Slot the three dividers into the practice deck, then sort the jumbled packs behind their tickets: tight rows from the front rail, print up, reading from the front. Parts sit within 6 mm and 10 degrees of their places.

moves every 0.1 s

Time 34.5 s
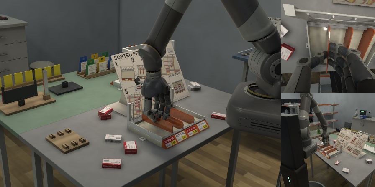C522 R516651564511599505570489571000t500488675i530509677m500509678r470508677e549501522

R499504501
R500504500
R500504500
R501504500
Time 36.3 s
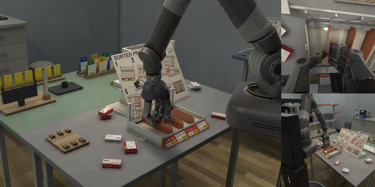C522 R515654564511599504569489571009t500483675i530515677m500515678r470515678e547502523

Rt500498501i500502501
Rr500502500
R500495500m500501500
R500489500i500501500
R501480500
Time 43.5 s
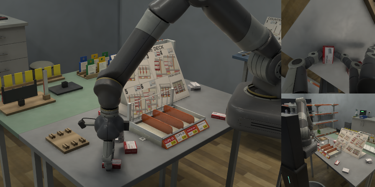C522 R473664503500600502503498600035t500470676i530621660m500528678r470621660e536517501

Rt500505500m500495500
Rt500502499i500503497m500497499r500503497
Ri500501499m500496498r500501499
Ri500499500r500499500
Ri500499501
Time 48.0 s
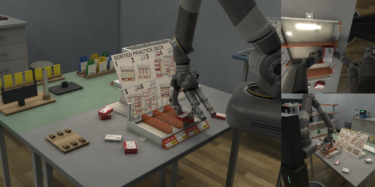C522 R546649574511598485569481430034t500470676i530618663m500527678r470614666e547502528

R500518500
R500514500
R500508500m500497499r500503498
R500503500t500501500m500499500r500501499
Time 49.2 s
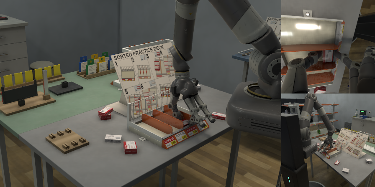C522 R546657574511598485569482430041t500467676i530620662m500531678r470615665e543506530

R501500499i500505496r500506495
R502500497i500504496
R503500496i500503497r500505496
R503499497
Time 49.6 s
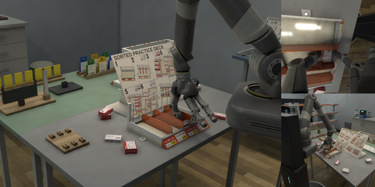C522 R546657573511598485569482430041t500467676i530623658m500531678r470618663e543506530

R502499498
R501500499r500505496
R501500500499500500500
hold
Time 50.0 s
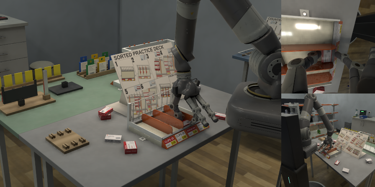C522 R547657572511598485569481430042t500466676i530624657m500531678r470623659e544505530

hold
R498499501
R497497503t500501500
R498490502
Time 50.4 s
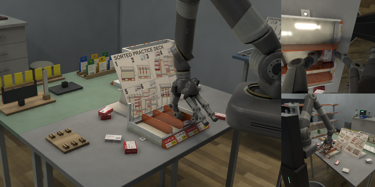C522 R546656573511598484569481430041t500466676i530625657m500531678r470625657e544505530

R500481501
R499464501501495500500e531476486
R496450502501487500500t500497500m500503500e544470482
R487448507501475501500
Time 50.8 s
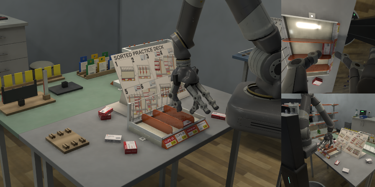C522 R545641574511598486575482436042t500467676i530625657m500532678r470625657e557496525

R476457512501463501500
R462473514501455500500
R452487512501451501500
R447496506501450502500
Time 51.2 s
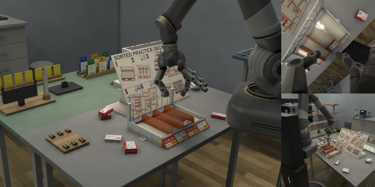C522 R530628579515599496599485494047t500464676i530625657m500534678r470625657e563492523

R447499499500450502500
R447500493500449503500
R447500489500450503500
R448500486499450503500
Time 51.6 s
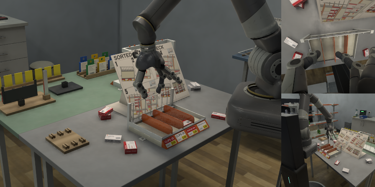C522 R507628576511599507575487565047t500464676i530625657m500534678r470625657e557495523

R448500486498450503500
R448500488498451503500
R448500492497451502500
R450500501497451501500
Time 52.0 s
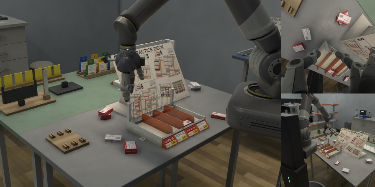C522 R484628571503600508508491599047t500464676i530625657m500534678r470625657e551499527

R453500512497452502500
R462500524497455501500
R471500534497458501500
R478506540498459501500
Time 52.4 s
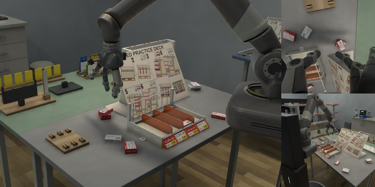C522 R468628578499600505448495586047t500464676i530625657m500534678r470625657e543507540

R484517544498460500500
R490530540498468500500
R494541530499480500500
R498540517500490501500
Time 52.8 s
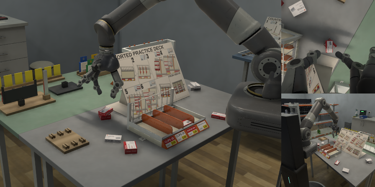C522 R461637595498600501412498547047t500464676i530625657m500534678r470625657e536519555

R500529505
R501516501
hold
R500501500
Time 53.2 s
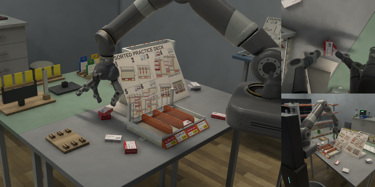C522 R461648597498600501409498542047t500464676i530625657m500534678r470625657e534523558

hold
hold
R500504500
R500510501
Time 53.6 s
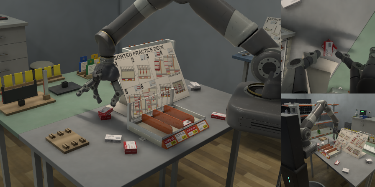C522 R461649597497600501409497542047t500464676i530625657m500534678r470625657e534523558

R500517501
R501521501500499500500t500504500m500495500
R501518501t500505500m500494500
R500512500t500505500
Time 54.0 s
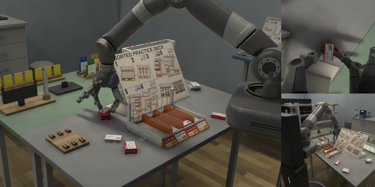C522 R461657598498600501409497542039t500467676i530625657m500530678r470625657e532527560

R500506500t500505500m500494500
Rt500505500m500494500
Rt500505500m500498500
Rt500502499i500499501m500496498r500498501
Ri500495505m500495498r500496504
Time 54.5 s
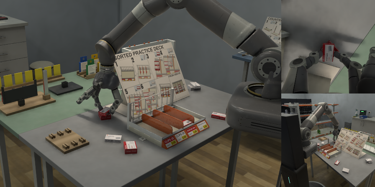C522 R461658598497600501409497542034t500471676i530625657m500528679r470624657e531528560

Ri500493506r500493505
R500498500r500493505
R500491500m500496499r500494505
R500481500i500496503r500496503
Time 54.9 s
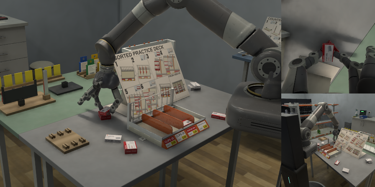C522 R461657598497600501409497542034t500470676i530618663m500527678r470616663e532527560

R503464498500495500500
R509451496500489501500i500496503r500497502
R520448493500477502500
R532454489500465502500
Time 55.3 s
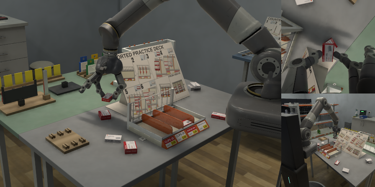C522 R465638596495600501403495523034t500470676i530614665m500527678r470613666e542514558

R540469486500458502500
R545484485500454503500
R545495487499454503500
R545499488498455502500
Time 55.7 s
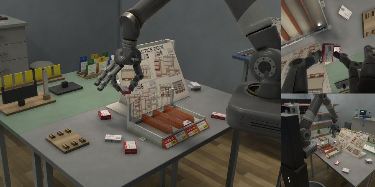C522 R484629590490599497410490458034t500470676i530614666m500527678r470613666e562500559

R544500489497455501500
R543500490497456501500
R542500491497457501500
R543501491496457501500
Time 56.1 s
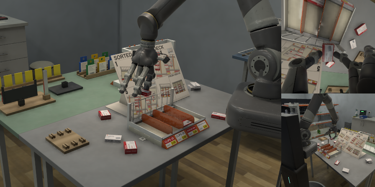C522 R501629586493599489449487415034t500470676i530614666m500527678r470613666e575495562

R543501491496457500500
R544501492496456499500
R545501492496454499500
R544506491496454498500
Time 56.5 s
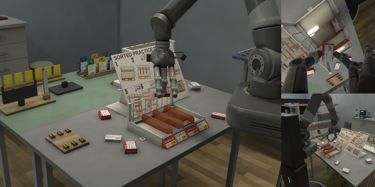C522 R523629582504598482523482404034t500470676i530614666m500527678r470613666e584493563

R541514491496457498500
R530526494497466498500e502509520
R519535496499478498500e499518534
R509531498499489498500e496518530
